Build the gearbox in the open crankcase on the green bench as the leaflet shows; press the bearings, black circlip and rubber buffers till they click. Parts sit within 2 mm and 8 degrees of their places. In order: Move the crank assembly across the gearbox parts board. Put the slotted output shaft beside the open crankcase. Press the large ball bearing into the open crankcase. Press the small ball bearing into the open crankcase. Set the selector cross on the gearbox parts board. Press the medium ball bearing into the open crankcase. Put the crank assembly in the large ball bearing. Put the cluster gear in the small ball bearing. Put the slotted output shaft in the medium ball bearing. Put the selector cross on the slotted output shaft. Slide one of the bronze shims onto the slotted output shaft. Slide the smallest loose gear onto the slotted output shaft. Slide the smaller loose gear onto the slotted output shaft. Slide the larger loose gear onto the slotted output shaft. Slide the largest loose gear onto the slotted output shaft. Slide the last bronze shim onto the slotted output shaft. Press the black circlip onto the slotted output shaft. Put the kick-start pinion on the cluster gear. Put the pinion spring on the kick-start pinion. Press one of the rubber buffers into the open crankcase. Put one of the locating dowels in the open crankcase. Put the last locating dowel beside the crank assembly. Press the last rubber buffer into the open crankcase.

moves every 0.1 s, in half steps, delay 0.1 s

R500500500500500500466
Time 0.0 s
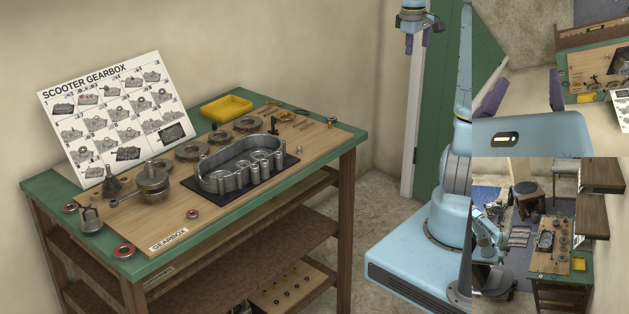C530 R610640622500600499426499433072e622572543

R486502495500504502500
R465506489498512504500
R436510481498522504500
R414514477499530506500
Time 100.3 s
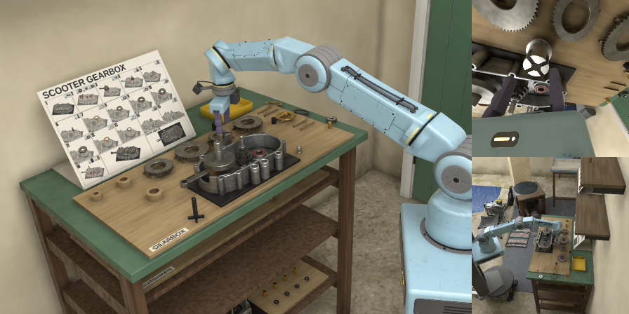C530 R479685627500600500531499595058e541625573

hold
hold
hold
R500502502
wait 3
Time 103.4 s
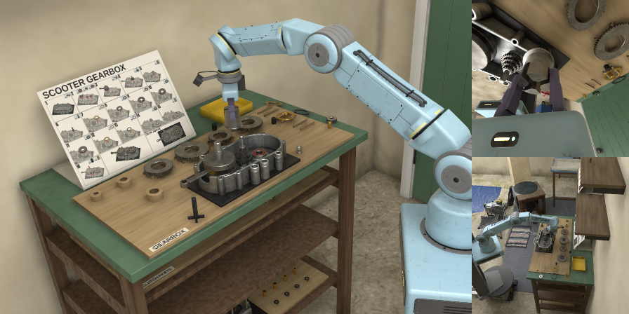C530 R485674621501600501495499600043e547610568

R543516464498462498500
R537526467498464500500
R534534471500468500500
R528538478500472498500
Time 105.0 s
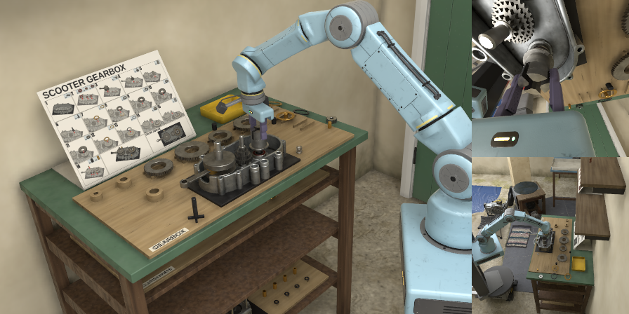C530 R500686610501600499452501588043e558598567

R500508498
R500508500
R502508500
R502504500
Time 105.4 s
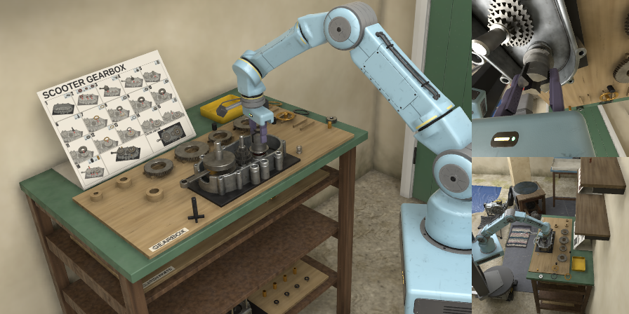C530 R500689610501600499452502588043e558599568

R502504500
R502506500
R502506500
R502502500
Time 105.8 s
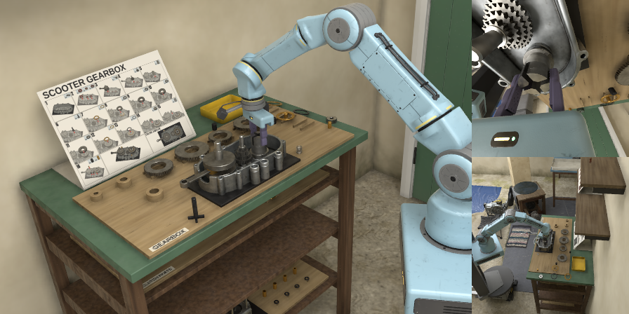C530 R500691610500600498452502588043e557600568

hold
hold
R500496500
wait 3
R500500500500500500515
R500500500500500500508
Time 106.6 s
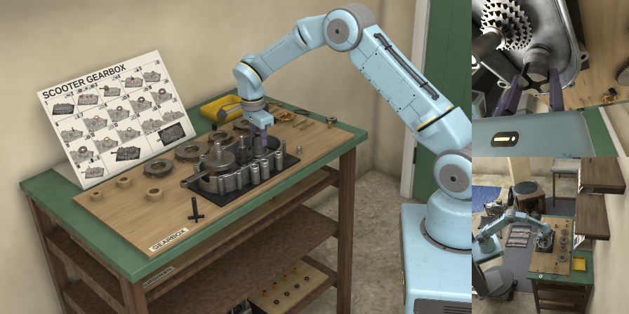C530 R500691610501600499452502588043e557600568

hold
hold
R500494500
R500478502
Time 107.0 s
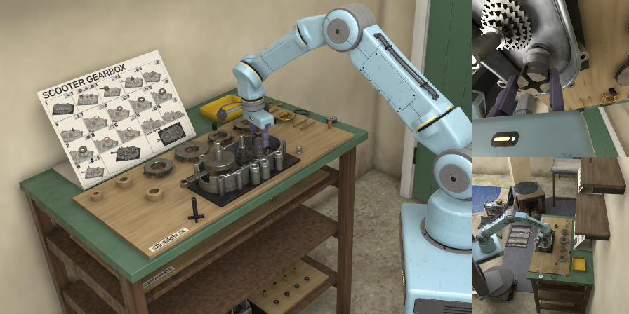C530 R500691610501600499452502588051e557600568

R498462498
R493454489
R484452473500500500474
R470454450
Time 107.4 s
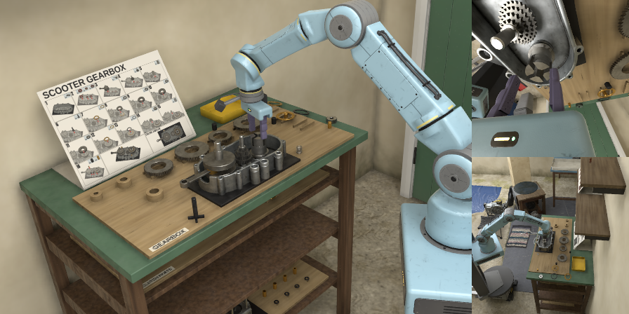C530 R498683608501600499452501587051e558597566

R456456432
R449460420500502500500
R447466416
R444476410e476494460
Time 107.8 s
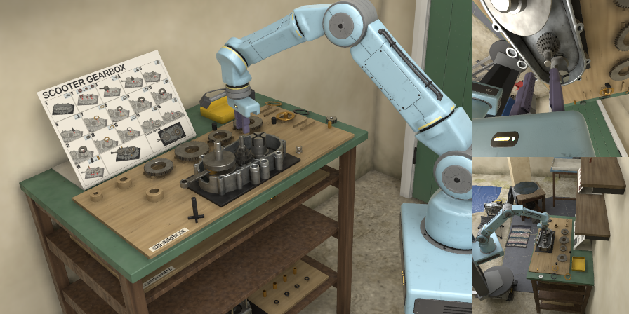C530 R489674593500600499452501588025e555593557

R442486409e475500464
R444496412
R442506409500502500500
R444516412
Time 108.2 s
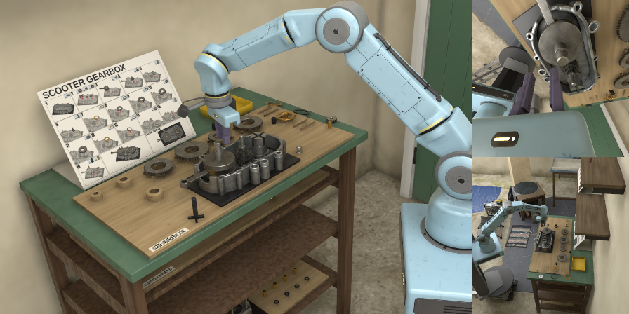C530 R478671576500600499453501588025e549593548

R444526414
R447536418
R451544424
R460544435
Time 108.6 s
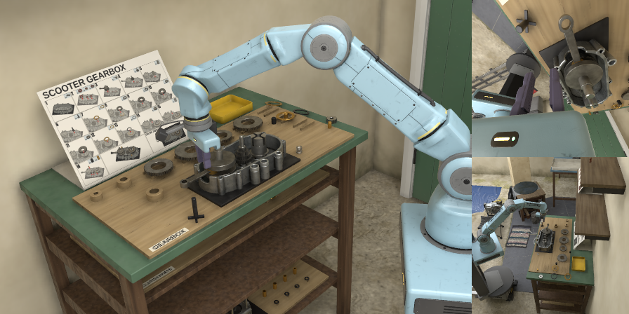C530 R464678555501600500453501588025e540598539

R467540449e473528484
R477530464500502502500
R488518481
R495506492
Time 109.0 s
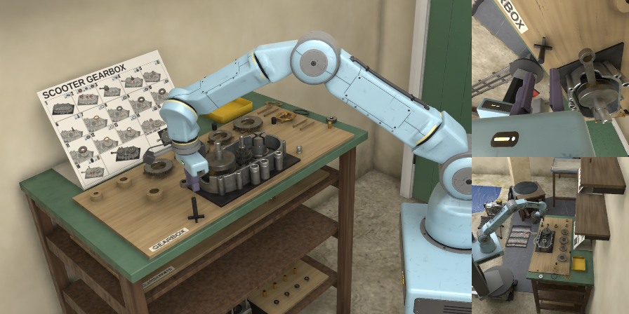C530 R458686545500600500454500589025e533604535

R498502498
hold
hold
R502518500
R504536498
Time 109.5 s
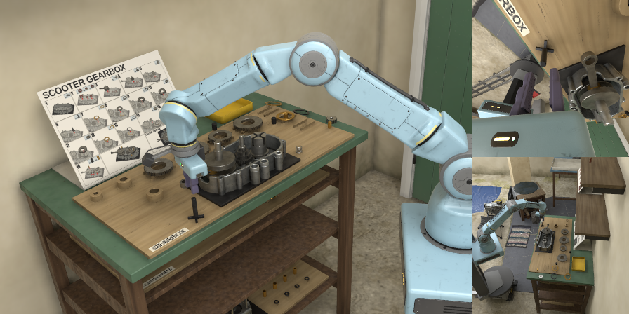C530 R457686544500600500454500589025e533605534

R506546496
R505544494
R503534494500498500500
R503524494
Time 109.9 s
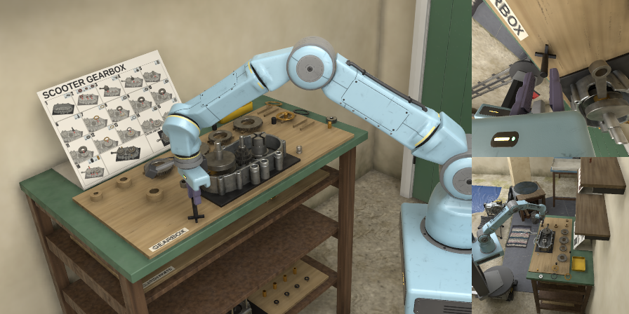C530 R458695543500600500454500589025e531607534

R502512496500500500500
hold
hold
R500500500500500500481
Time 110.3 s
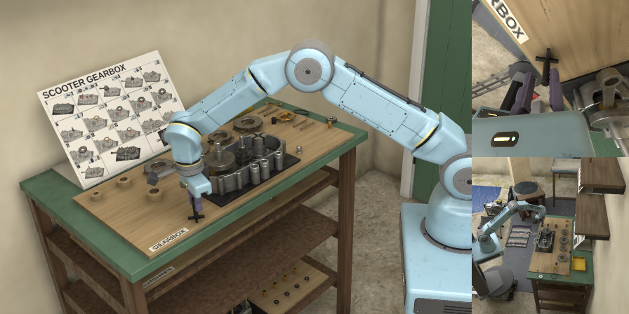C530 R459698542500600500454500589025e530608534

hold
hold
hold
hold
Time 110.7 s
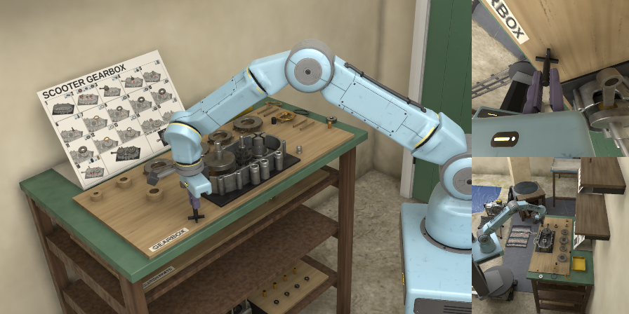C530 R459698542500600500454500589011e530608534

hold
R502496502
R504478504500498500500
R507456509500496500500
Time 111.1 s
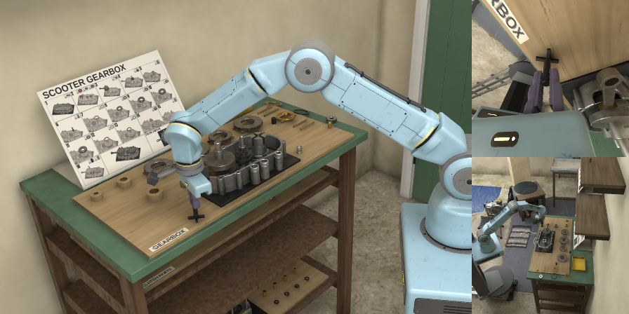C530 R459698542500600500454500589010e530608534

R516434523500492500500
R525418538500490500500
R530408548500486500500e544458524
R535410551500484498500e546460526
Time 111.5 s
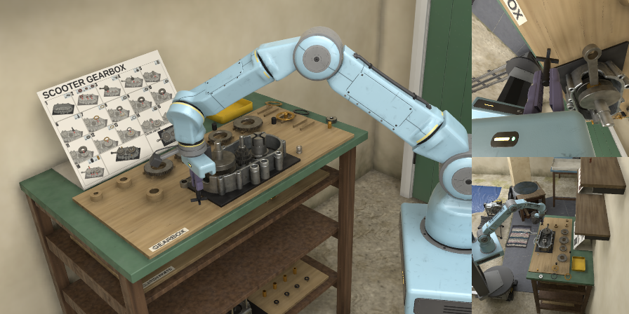C530 R462685547500600500449500586010e536600536

R539420561500482498500e546464524
R544432566500480500500e544466526
R551446578502480500500e545472532
R556462586502478498500
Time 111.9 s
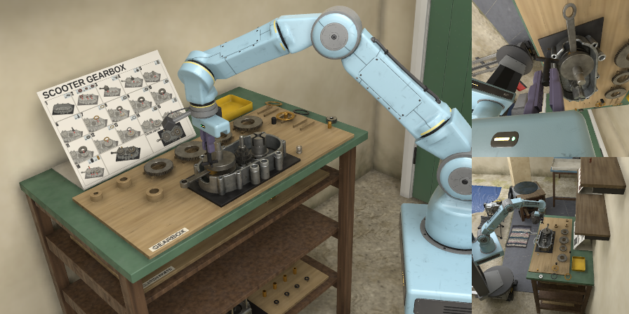C530 R471667560500600499437501578010e547592541

R558480587500478498500
R560490589500478500500
R560498589500478500500
R560502591500476500500
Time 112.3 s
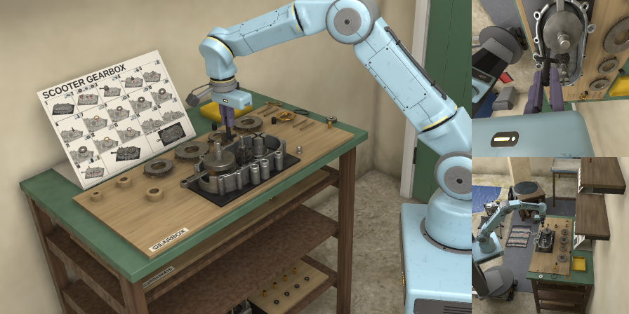C530 R483661579501600500425501566010e556588549

R556510588502478500500
R555520584502478498500
R544538568500480498500e520514544
R533550551500484500500e514518543
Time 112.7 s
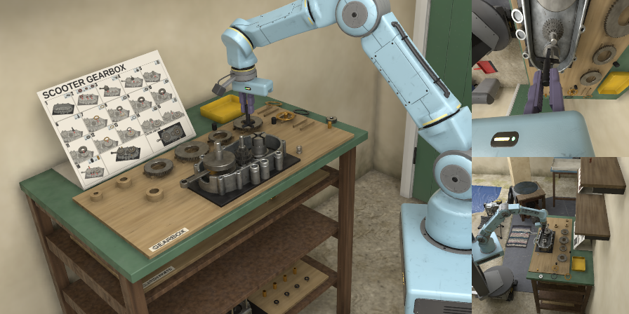C530 R496664598501600500415501552010e563588558

R519546529500488500500
R507532509
R500518502500498500500
R500506500
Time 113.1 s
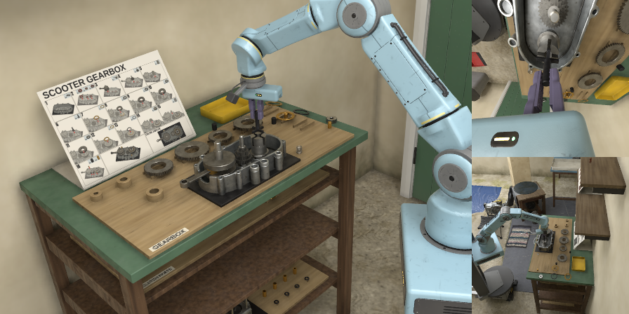C530 R501672605501600499410501544010e564591564

hold
hold
R500500500
R500504500
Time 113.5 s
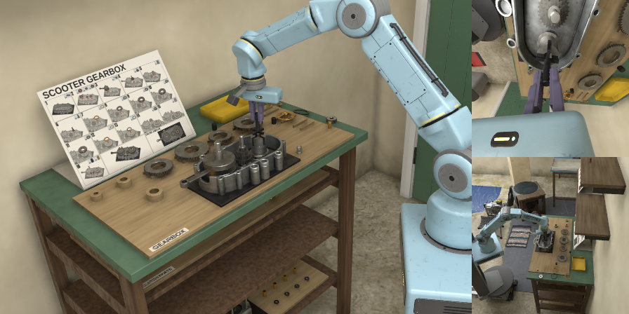C530 R501674606501600499410501544010e564592565

R500508500500500502500
R500512500
R500512500
R500512500
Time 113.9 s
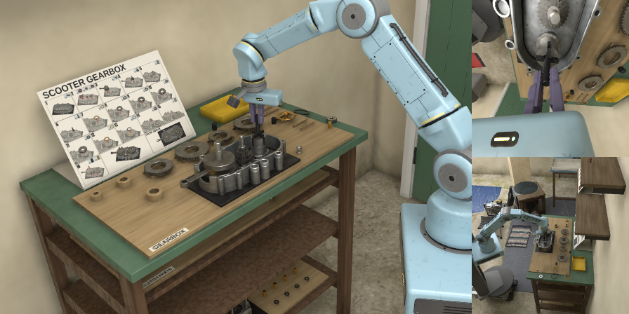C530 R501676606500600499410501544010e564592565

R500510500
R500510500
R500510500
R500512500
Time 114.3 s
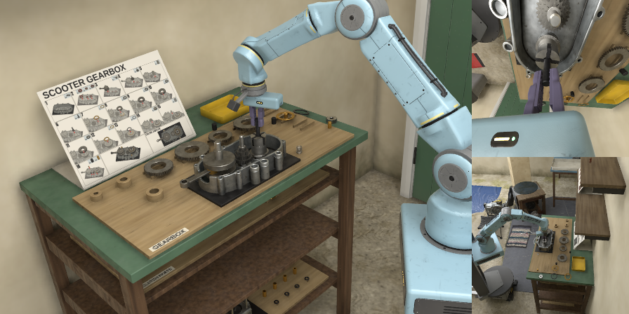C530 R501678606500600499410501544010e564593566

R500512500
R500512500
R500510500
R500510500
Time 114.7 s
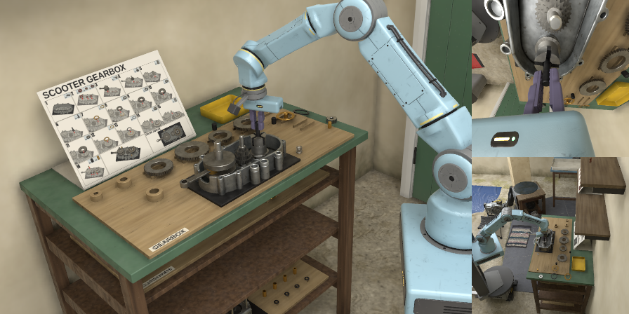C530 R501681606500600499410501544010e563594566

R500510500
R500506500
hold
hold
R500502500502498500514
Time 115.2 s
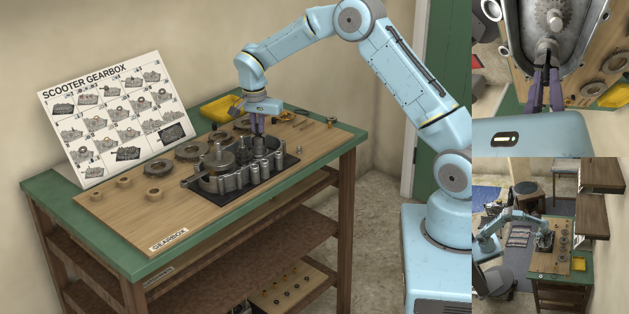C530 R501682606500600499410501544010e562594567

R500502500502498500507
R500500500500500500500
hold
hold
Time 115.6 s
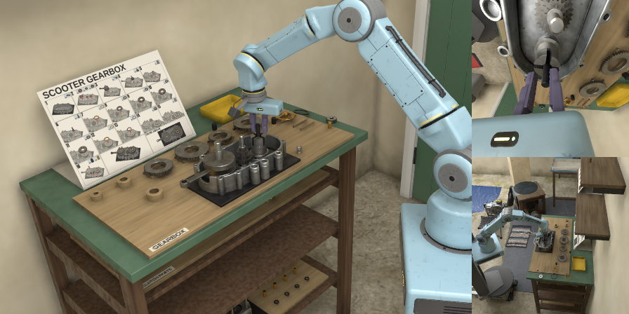C530 R501683606501600500410501543022e562594566

hold
R500490500
R498472500
R498452500
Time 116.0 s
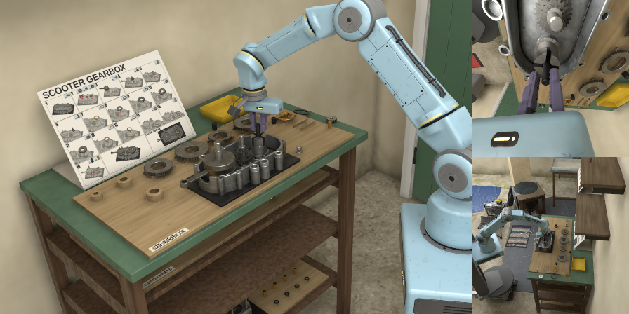C530 R501681606501600500410501543018e563594566

R498438500
R500438500
R500452500
R500476500
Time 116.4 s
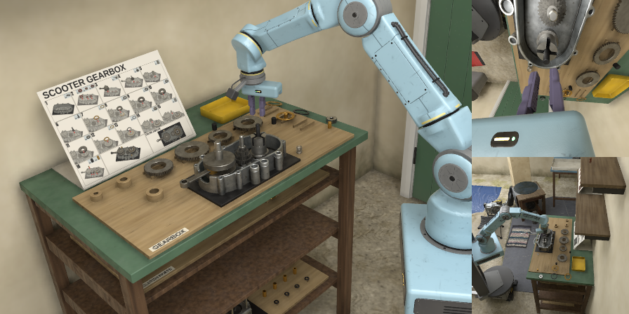C530 R501668606500600500410500543018e565590563

R498490500
hold
R500500500
hold
B500500497
